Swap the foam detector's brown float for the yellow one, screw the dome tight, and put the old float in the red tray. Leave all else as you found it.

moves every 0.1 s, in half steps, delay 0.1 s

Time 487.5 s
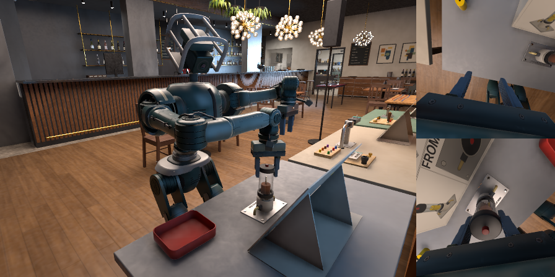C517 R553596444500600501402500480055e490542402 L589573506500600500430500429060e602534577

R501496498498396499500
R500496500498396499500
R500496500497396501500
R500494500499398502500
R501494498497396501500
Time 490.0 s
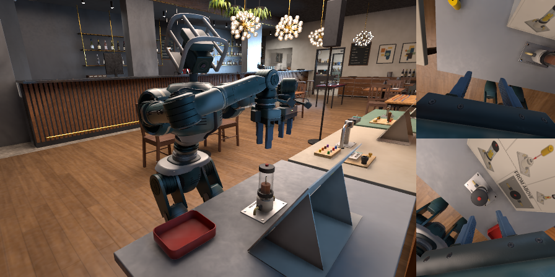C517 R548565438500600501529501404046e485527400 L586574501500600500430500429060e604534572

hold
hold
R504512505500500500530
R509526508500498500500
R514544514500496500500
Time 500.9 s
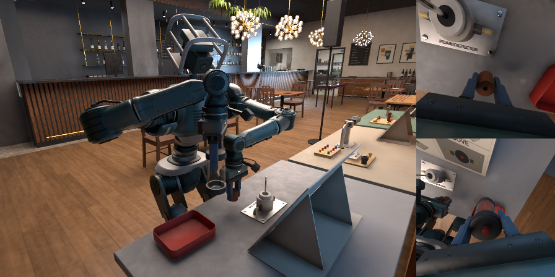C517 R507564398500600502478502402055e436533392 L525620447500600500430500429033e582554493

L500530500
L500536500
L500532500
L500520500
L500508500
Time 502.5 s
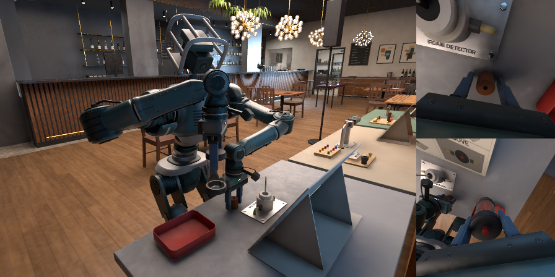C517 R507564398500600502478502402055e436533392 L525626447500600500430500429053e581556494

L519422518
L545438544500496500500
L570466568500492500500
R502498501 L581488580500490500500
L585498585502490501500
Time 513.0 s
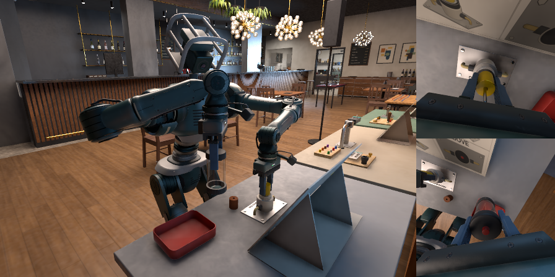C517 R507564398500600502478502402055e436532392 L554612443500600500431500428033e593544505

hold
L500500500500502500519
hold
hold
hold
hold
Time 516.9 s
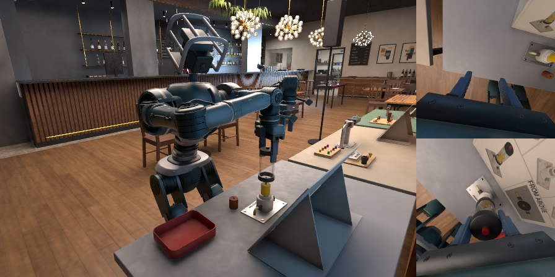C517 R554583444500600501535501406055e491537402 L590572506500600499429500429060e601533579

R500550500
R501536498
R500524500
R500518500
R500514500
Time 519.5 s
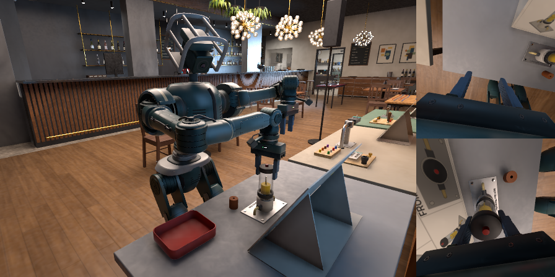C517 R553596443498600502438498579055e491545402 L590572506500600499429500429060e601532579

R503502502498606496500
R503502502498606496500
R503502502498606499500
R503502502498606499500
R503502502498604499500e503500502
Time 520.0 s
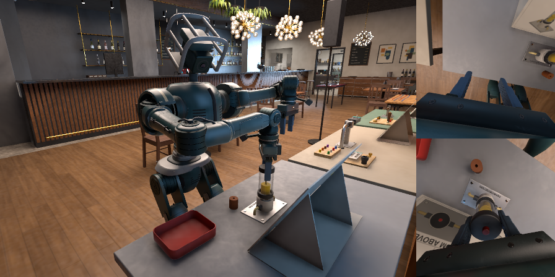C517 R553596444500600502530498595055e490546402 L590572506500600499429500429060e601532579

R504502501498606499500
R503502499500606500500
R503502499500606500500
R503502499500606500500
R503502499500606500500
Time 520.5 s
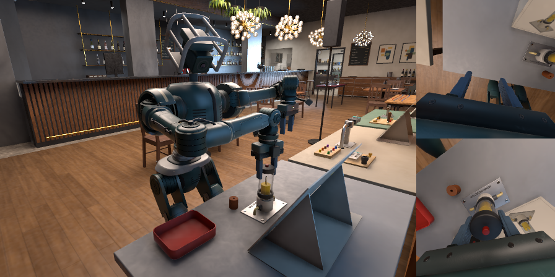C517 R553596444500600501596500529055e491547402 L590572507500600499429500429060e601532579

R503502499500606500500
R503502499500602500500e500502500
R500502500501584498500
R500502500501564498500
R500502500500542500500
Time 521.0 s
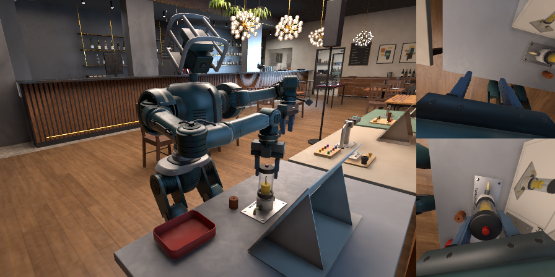C517 R554596444500600501587501450055e491548403 L590572506500600499429500429060e601533579

R500502500500524500510
hold
hold
hold
R500500500500492500500
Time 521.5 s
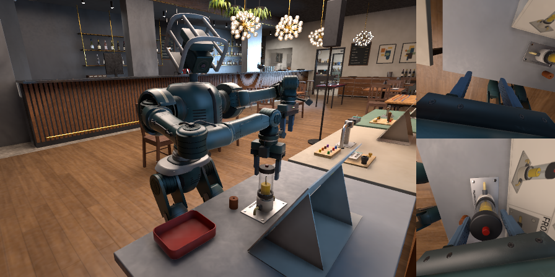C517 R554597444499600501581501441065e491548403 L590572506500600499429500429060e601533579

R500500500500456500500
R500500500500414500500
R500500500500394500500
R500500500500392500500
R500498500500392500500
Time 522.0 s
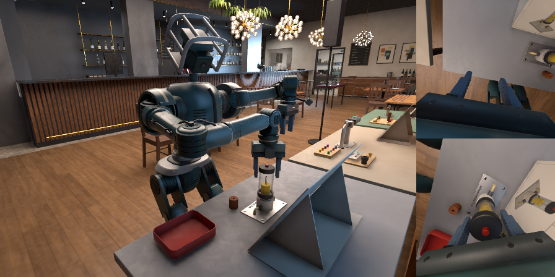C517 R554597444500600501600500510065e491547402 L590572506500600499429500429060e601533579

R500498500498390499500
R500500500498390499500
R500500500499390502500
R500500500499392502500
R500500500500390500500
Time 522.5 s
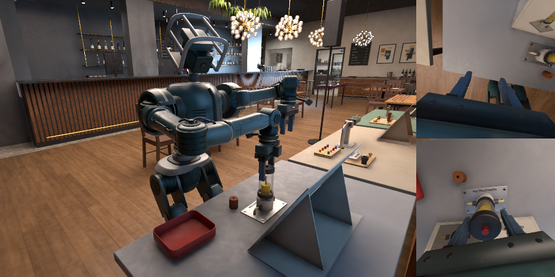C517 R554597444499600501544500590065e491546402 L590572506500600499429500429060e601533579

R500500500500390500500
R501500498500392500500
R500500500500392500500
R500500500500392500500
R500500500499390502500
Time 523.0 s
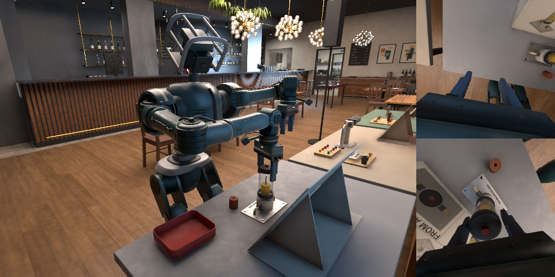C517 R554597444500600501447499585065e491545402 L590572506500600499429500429060e601533579

R500500500499390502500
R500500500500390500500
R500500500500390500500
R500500500500392500500
R500500500500392500500
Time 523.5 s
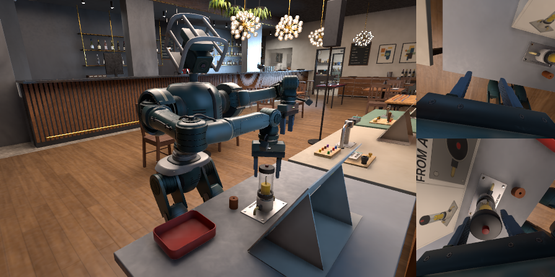C517 R554597444500600501400500500065e491544402 L590572506500600499429500429060e601533579

R500500500500390500500
R500500500499390502500
R500500500499392502500
R500500500500392500500
R500500500500390500500
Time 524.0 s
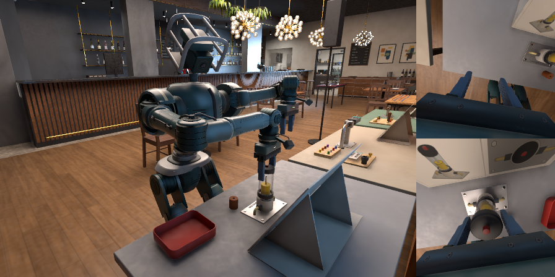C517 R554597444500600501447501415065e491543402 L590572506500600499429500429060e601533579

R500500500500390500500
R500500500500390500500
R500500500500398500500
R500500500497436501500
R500500500498476499500
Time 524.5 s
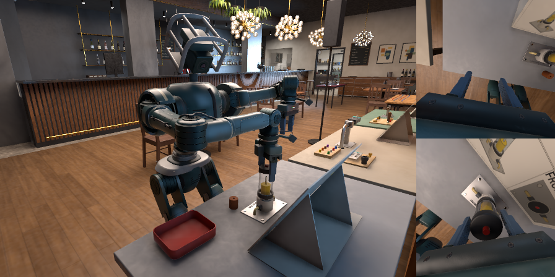C517 R554597444500600501532501405065e491542402 L590572506500600499429500429060e601533579

R500500500500496500500
hold
hold
R498500499
R498500499500500500484
hold
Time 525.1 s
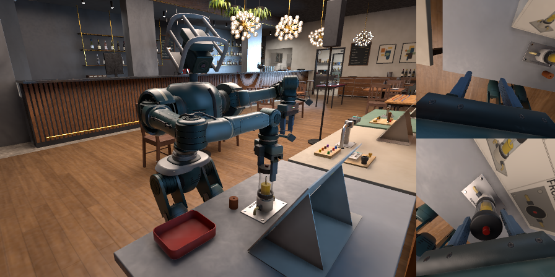C517 R553597444500600501534501406063e491542402 L590572506500600499429500429060e601533579

hold
hold
R500500500500508500500
R500500500500544500492
R500500500500582500500
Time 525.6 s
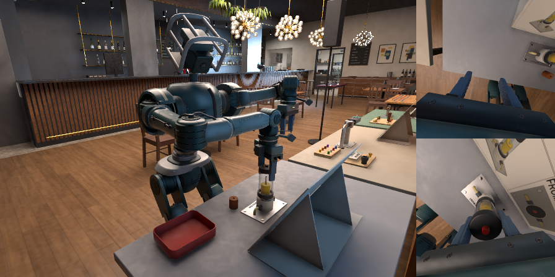C517 R553597444500600501528501404055e491542402 L590572506500600499429500429060e601533579

R500500500500600500500
R500500500501602498500
R500500500501604498500
R500500500501606498500
R500500500501604498500
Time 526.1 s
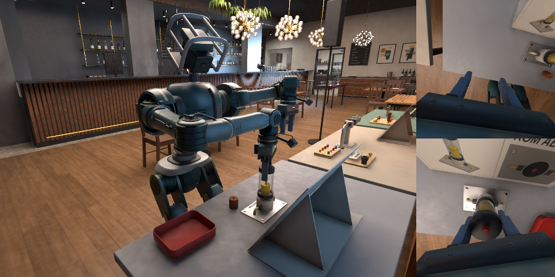C517 R553597444499600500440500420055e491543402 L590572506500600499429500429060e601533579

R500500500501604498500
R500500500501604498500
R500500500501604498500
R500500500499604497500e497498498
R500500500499604497500
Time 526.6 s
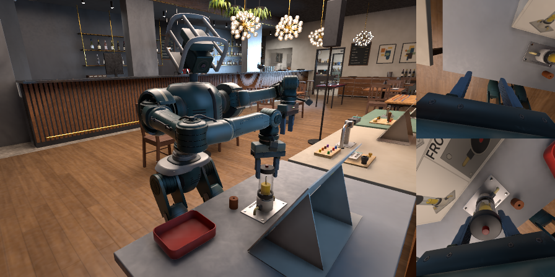C517 R553597444498600501400498504055e491544402 L590572506500600499429500429060e601532579

R500500500499604497500
R500500500499604497500
R500500500499604497500
R500500500499606497500
R500500500498606496500
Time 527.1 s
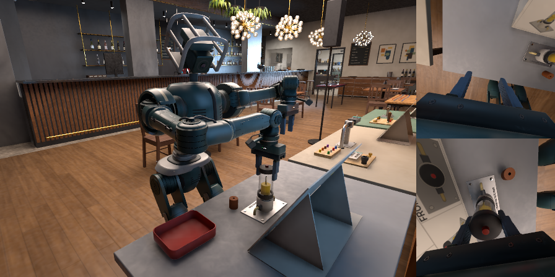C517 R553597444499600502446498584055e491545402 L590572506500600499429500429060e601532579

R500500500498606499500
R498500499498604499500
R498500499498604499500
R498500499497604501500e502498501
R500500500499604502500
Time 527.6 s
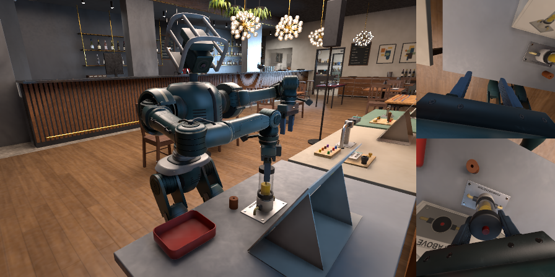C517 R553597444500600502539499592055e490546402 L590572506500600499429500429060e601532579

R500500500500606500500
R500500500500604500500
R500500500500604500500
R500500500500604500500
R500500500500604500500
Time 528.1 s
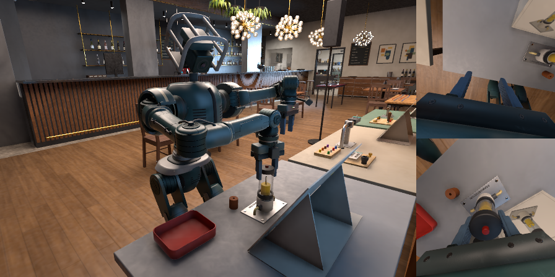C517 R553597443500600501598500520055e491548402 L590572506500600499429500429060e601532579

R500500500500602500500e500502500
R500500500500586500500
R500500500500564500500
R500500500501540498500
R500500500501522498510
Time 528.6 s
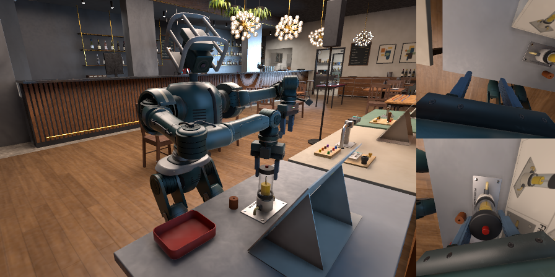C517 R553597443499600501584501446055e491549403 L590572506500600499429500429060e601532579

R500500500500510500500
hold
hold
R500500500500492500500
R500500500500454500500
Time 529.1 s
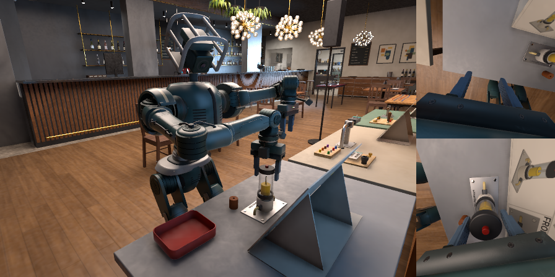C517 R553597443499600501581501441065e491549403 L590572506500600499429500429060e601532579

R500500500500414500500
R500500500500394500500
R500500500500390500500
R500500500500392500500
R500500500500392500500
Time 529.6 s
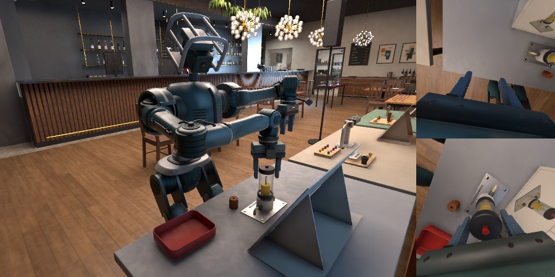C517 R553597444500600501598500520065e490547402 L590572506500600499429500429060e601532579

R500500500500390500500
R500500500497390501500
R500500500497390501500
R499498502500390500500
R500500500502390501500
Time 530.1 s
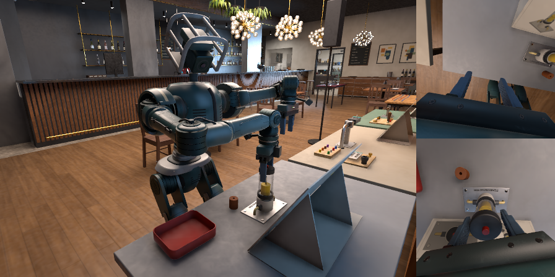C517 R553597444500600500535500594065e491545402 L590572506500600499429500429060e601532579

R500500500500392500500
R500500500500392500500
R500500500500390500500
R500500500500390500500
R500500500499390502500
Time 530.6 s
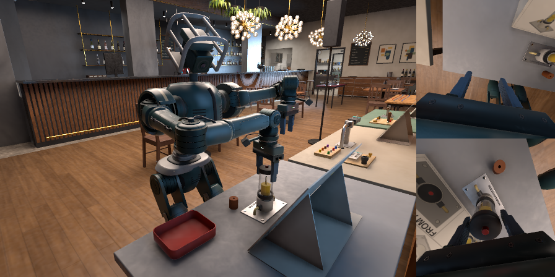C517 R553597444500600501438499579065e490544402 L590572506500600499429500429060e601532579

R500500500497392501500
R500500500500392500500
R500500500500392500500
R498500499500390500500
R500500500499390502500
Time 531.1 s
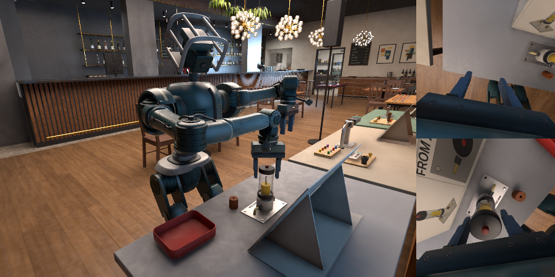C517 R553597444500600501400500490065e490543402 L590572506500600499429500429060e601532579

R500500500499390502500
R500500500500390500500
R500500500500390500500
R500500500499390502500
R500500500499392502500
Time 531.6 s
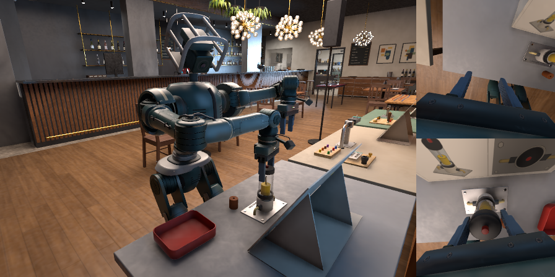C517 R553597444500600501457501410065e491543402 L590572506500600499429500429060e601532579

R500500500500392500500
R500500500500398500500
R500500500500436500500
R500500500500476500500
hold
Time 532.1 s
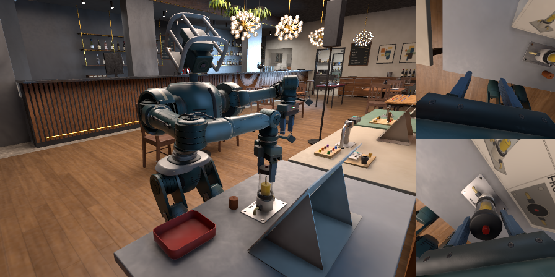C517 R553597444500600501534501406065e490542402 L590572506500600499429500429060e601532579

hold
R500500500500500500484
hold
hold
hold
R500500500500508500500
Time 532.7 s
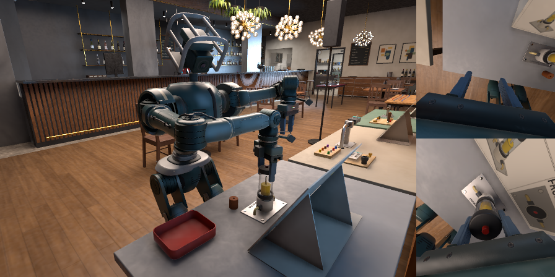C517 R553597443500600501534501406055e490542402 L590572506500600499429500429060e601532579

R500500500500544500500
R500500500500582500492
R500500500500600500500
R500500500500604500500
R500500500500604500500
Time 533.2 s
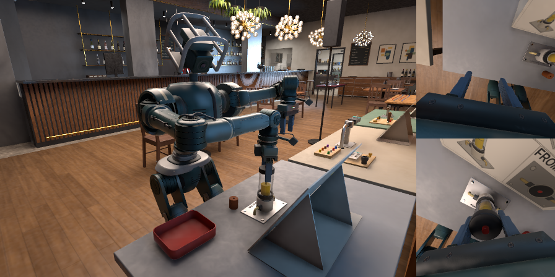C517 R553597444499600501475501403055e491543402 L590572506500600499429500429060e601532579

R500500500501606498500
R500500500501604498500
R500500500501604498500
R500500500501604498500
R500500500501606498500
